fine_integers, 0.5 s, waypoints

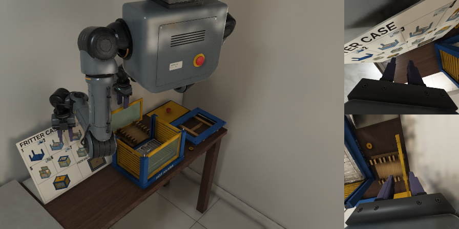R 513 -77 196, 4 1 -100, 98 22 4, 40. L 310 310 249, 0 0 -100, -34 -94 0, 32. Base. Camera -856 624 1195, 65 -50 -57, -57 -82 7
51263,-7656,19572,19517,24327,460,4030,30984,30991,24887,-30928,5456,21,3230,0,0,0

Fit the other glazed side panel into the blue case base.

51588,-7951,12361,19444,24262,597,4030,31005,30972,24893,-30925,5456,18,3230,2,-2,1
